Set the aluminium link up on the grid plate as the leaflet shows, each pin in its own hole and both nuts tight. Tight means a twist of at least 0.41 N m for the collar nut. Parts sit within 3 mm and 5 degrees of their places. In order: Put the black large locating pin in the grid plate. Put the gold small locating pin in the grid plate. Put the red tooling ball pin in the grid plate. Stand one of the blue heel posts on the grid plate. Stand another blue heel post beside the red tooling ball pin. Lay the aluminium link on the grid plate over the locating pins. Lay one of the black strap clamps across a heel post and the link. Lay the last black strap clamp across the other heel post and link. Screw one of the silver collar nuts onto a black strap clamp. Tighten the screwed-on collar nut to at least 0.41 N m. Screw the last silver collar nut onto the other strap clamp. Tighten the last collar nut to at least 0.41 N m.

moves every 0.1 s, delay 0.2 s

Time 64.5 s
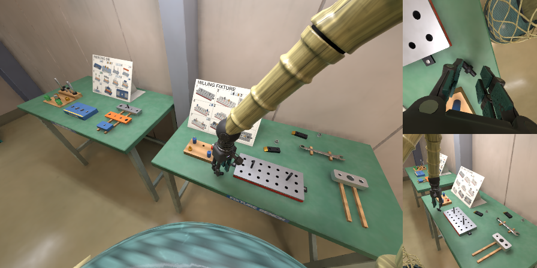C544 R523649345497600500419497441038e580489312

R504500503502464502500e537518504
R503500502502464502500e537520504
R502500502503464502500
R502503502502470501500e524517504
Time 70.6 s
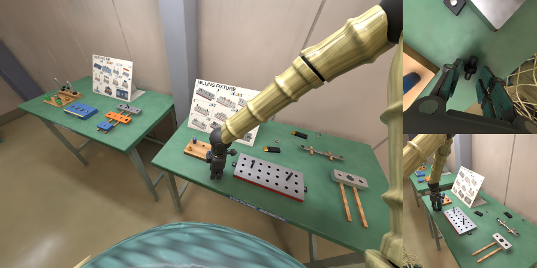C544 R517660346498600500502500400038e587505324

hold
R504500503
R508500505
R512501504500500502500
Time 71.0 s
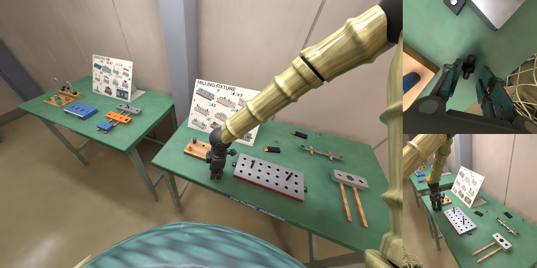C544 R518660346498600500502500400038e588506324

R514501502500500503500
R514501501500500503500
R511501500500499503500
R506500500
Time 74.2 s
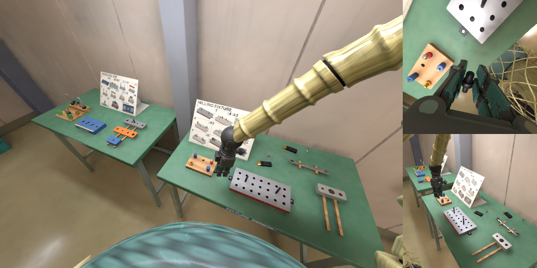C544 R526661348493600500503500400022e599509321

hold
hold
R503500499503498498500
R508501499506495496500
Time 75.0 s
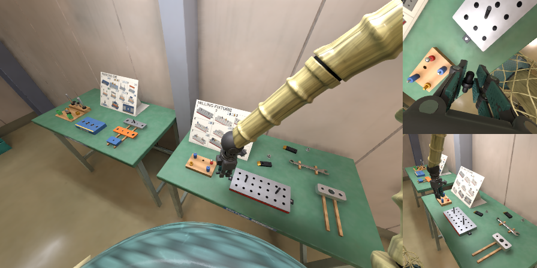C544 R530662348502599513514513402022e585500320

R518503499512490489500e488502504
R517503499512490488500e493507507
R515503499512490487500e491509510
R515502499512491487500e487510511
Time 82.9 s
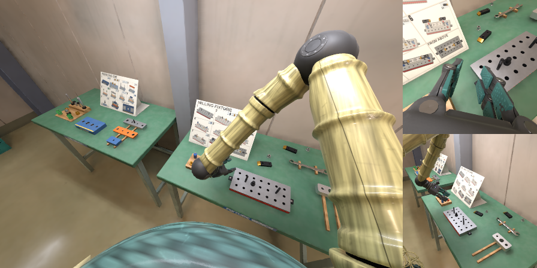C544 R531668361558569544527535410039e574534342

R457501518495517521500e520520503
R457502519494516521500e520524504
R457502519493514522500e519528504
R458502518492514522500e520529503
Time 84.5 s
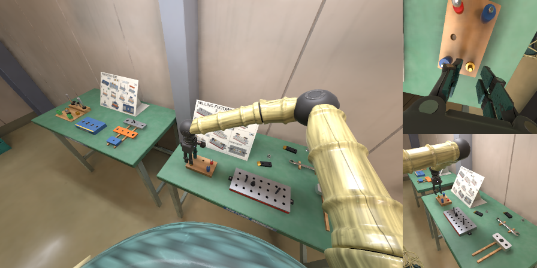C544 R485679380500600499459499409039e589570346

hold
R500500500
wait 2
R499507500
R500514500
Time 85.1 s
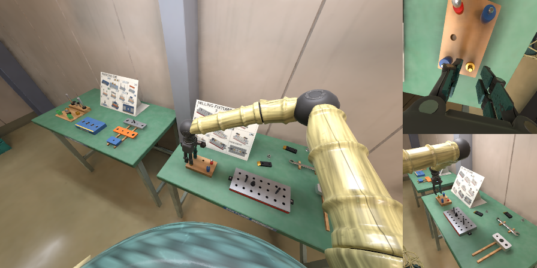C544 R485679380500600500459499409039e589570346

R500520499e495513502
R499521500501500500500e495515502
R499517500
R500511499
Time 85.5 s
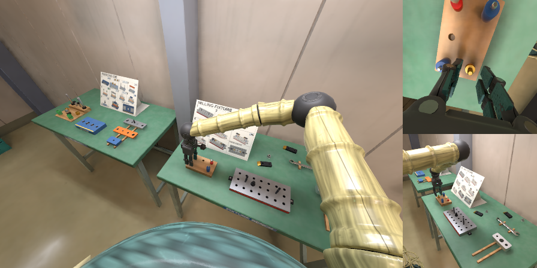C544 R485687380500600500459500409039e588574347

R500506499
hold
hold
R500499500500500500477
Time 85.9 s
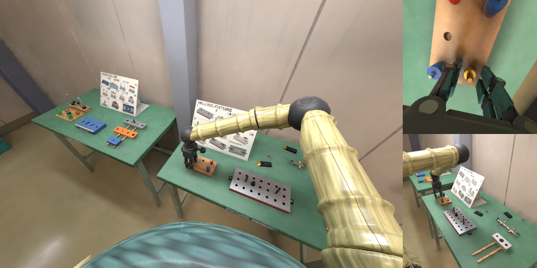C544 R485690380500600500459500409039e587576347

hold
hold
hold
hold
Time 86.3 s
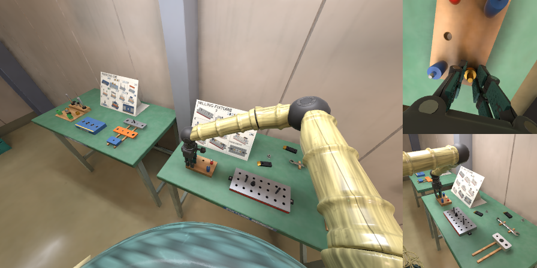C544 R485690380500600500459500409021e587576347

hold
R500492500500500500492
R500482500e503491499
R500471499e505484498
R503465498e507479497
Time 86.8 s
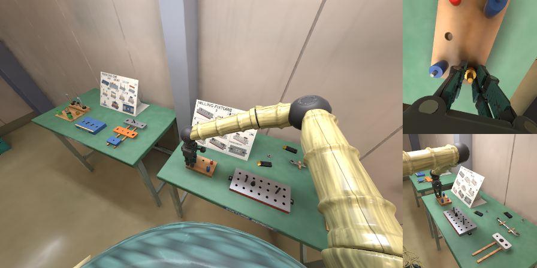C544 R485685380500600500459500409021e588574347

R511464496e515477494
R520470492e523479491
R532480487e533482487
R542488484e539487484
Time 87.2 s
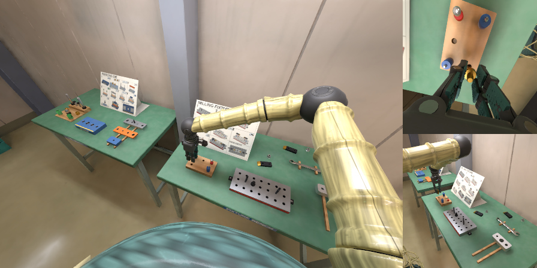C544 R490672378500600501459500409021e595564344

R547494481e544492481
R549497480e544493479
R548498480e543492477
R548498480e542492475
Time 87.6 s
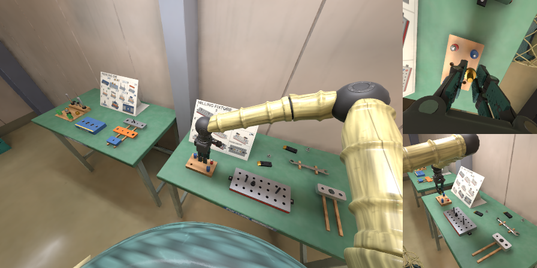C544 R509668371500600501459500409021e613559336

R549498480e543493472
R549497481e542494470
R548498481e539494469
R548498480e539495466
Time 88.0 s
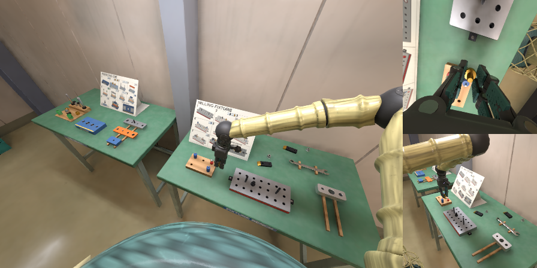C544 R531667362499600501459500409021e633556323

R548497481e538497464
R548498481e539498461
R548498480e537499459
R548498480e535499457
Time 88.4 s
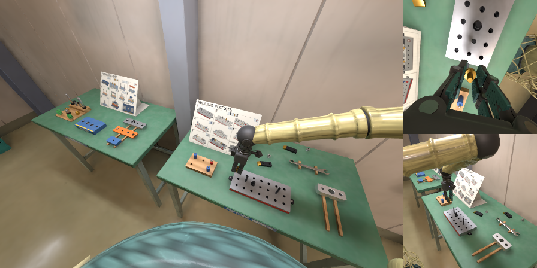C544 R553666354500600500459500409021e650554307

R547497481e533499455
R547498481e530501454
R543500483e526503457
R539505485e523506461
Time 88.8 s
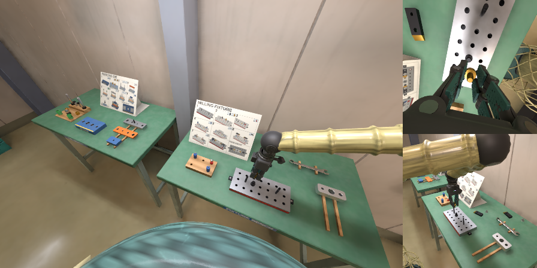C544 R574665345500600500459500409021e665554286

R530513488500499499500
R520520492
R511525496
R505527498500500500500e501515502
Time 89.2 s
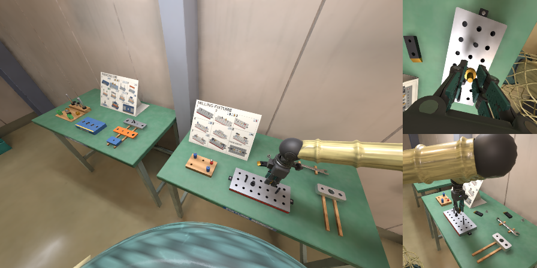C544 R588671340500600500460500408021e673558274

R501524499
R500518499
R499510500
hold
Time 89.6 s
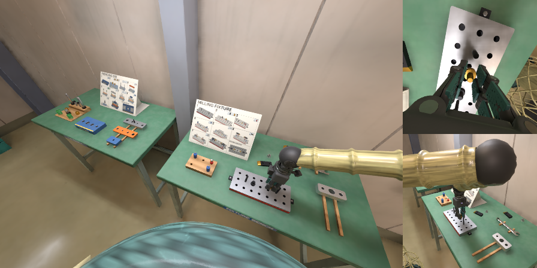C544 R589681339500600500460500408021e672563276

R499499500
hold
hold
hold
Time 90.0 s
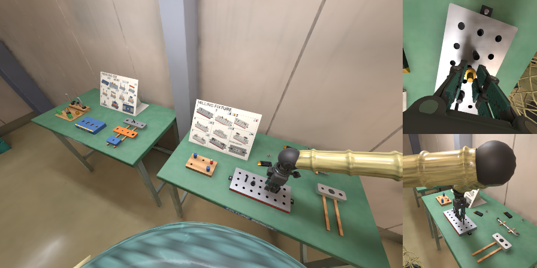C544 R589682339500600500460500408021e672563276

hold
hold
R499499500
hold
R499499500
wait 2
R500502500
R500504501
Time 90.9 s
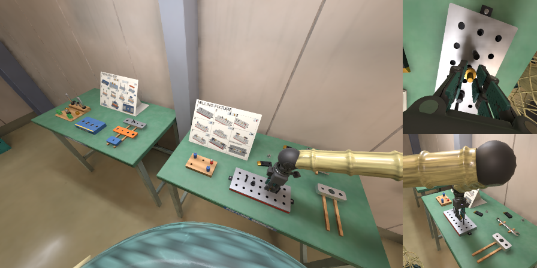C544 R589682339500600500460500408021e672563276

R500505502
R500504501
R500505500
R500506500
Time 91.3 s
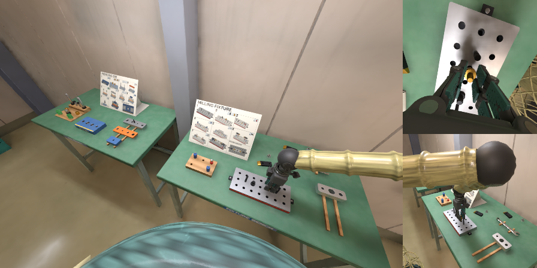C544 R589683339500600500460500408021e672564277

R500507500
R499509500
R499509500e500509502
R499508500e500507502
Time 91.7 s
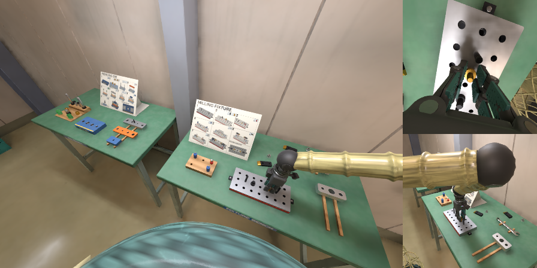C544 R589687339500600500460500408021e671565279

R500505500
hold
hold
R500502500500500500513
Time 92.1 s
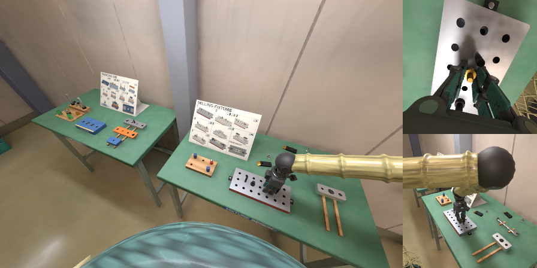C544 R589690340500600500460500408021e672567279

hold
hold
hold
R499496501
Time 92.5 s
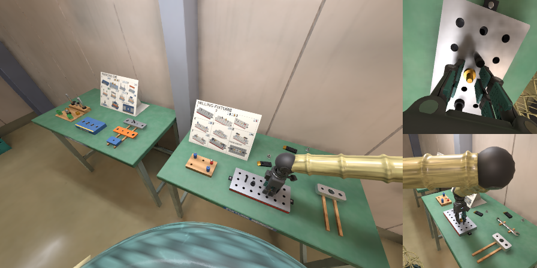C544 R589690339500600500460500408034e671567279

R499488501
R498477501
R496467501e503485491
R490465505e500484497
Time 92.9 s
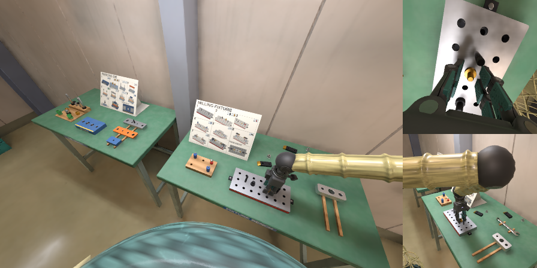C544 R589687339500600500460500408034e672564278

R482470510e492486511
R471480517e485489526
R461490523e475492541
R455496526e469495548
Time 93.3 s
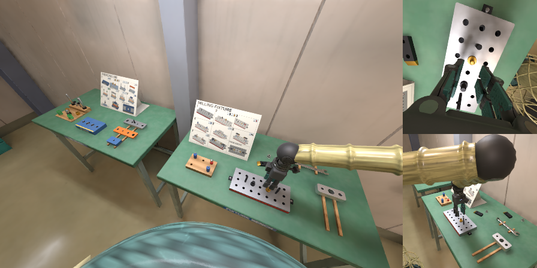C544 R583673343500600500460500409034e669559282

R454498526e467498547
R454499526500500500500e466500545
R455499526e466501541
R455499527e464502539
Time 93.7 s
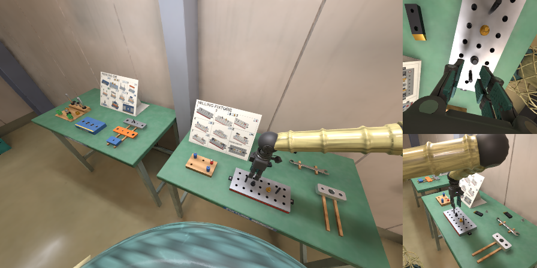C544 R561671355501600499460500408034e654557303

R455500526e464503536
R455499526e461504535
R455499526e462505532
R455499526501500500500e461505530
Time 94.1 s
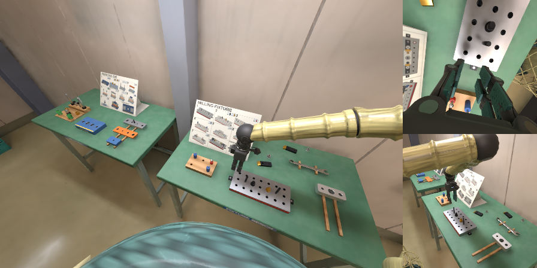C544 R544671366501600499460500409034e638558320

R455500526e460505528
R459502524e463506524
R466506520e470509519
R477510513
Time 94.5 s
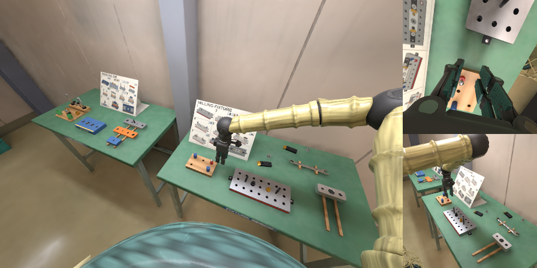C544 R524670377501600500460500409034e620560332

R490515506
R499514501
R500506499
hold
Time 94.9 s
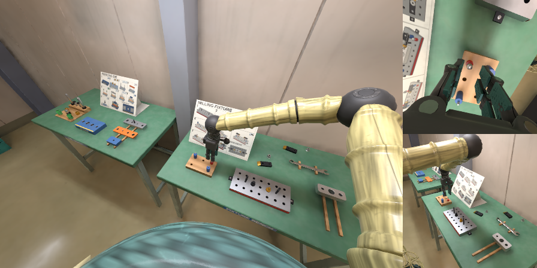C544 R516676382501600500460500409034e613564336

hold
hold
hold
hold
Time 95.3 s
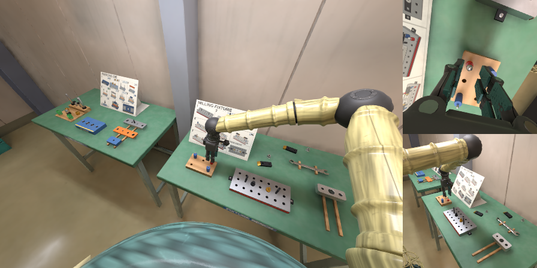C544 R516677382501600500460500409034e613564336

R500500500
R501500500
hold
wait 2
R499505500
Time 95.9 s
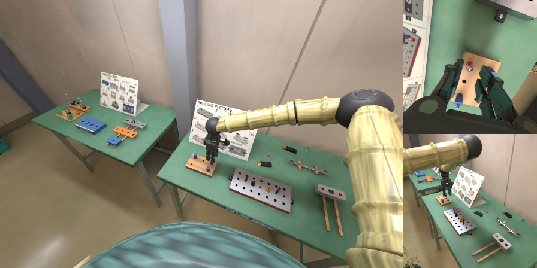C544 R516677382500600500460500409034e614564336

R499511500e498509502
R500517500e499514502
R500520500
R500520500
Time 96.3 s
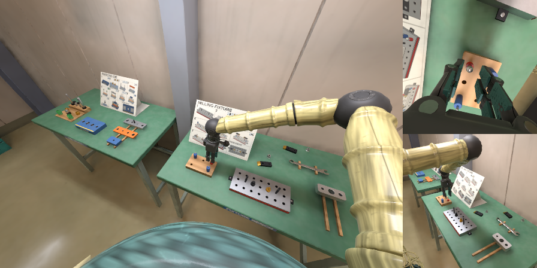C544 R516680382501600500460500408034e613568337

R500517500
R500513500
R500509500e499509501
R500505500
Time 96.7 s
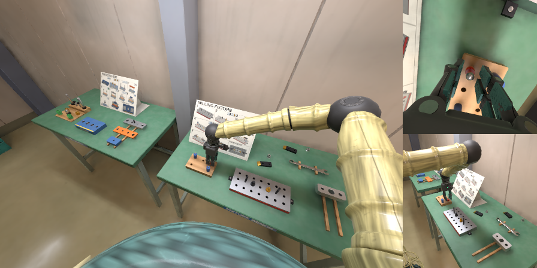C544 R516689382501600500460500409034e612571338

hold
hold
R499499500500501499478
R500500500
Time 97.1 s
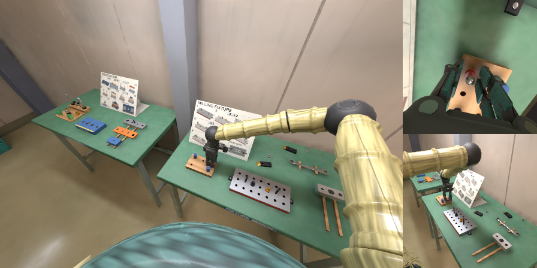C544 R516690382501600500460500409034e612573338

R500500500499500500500
hold
hold
hold
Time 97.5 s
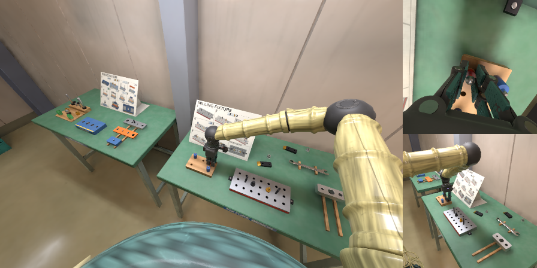C544 R516690382501600499459500409017e611573338

hold
R500500499501500500490
hold
R500500500500500500500
hold
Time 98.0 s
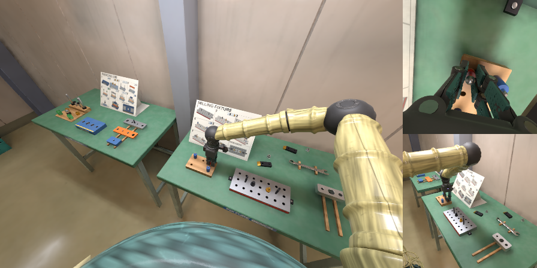C544 R516690382501600500459500409017e611573338

hold
hold
R499492500
R499482500
R500470500e505483496
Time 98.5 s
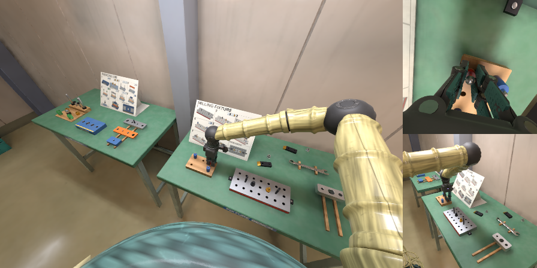C544 R516690382501600500459500409017e611572338

R501463499e508481494
R504461497e511478492
R508463494e514478490
R517471488
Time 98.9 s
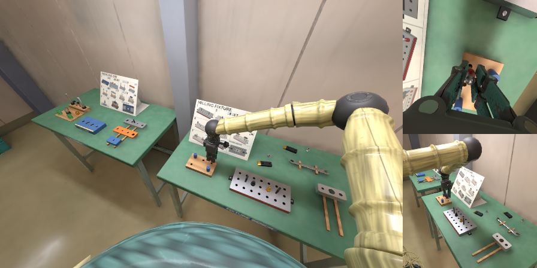C544 R517674381501600500459500409017e615563335

R527480481
R536490475e536491476
R541497472e541497472
R543500470e539495470
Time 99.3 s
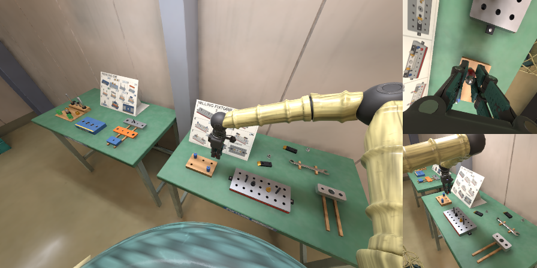C544 R528665374501600500459501409017e627556327

R543500470e538495468
R542500470e538497466
R543501470e537498464
R544502469e535499462
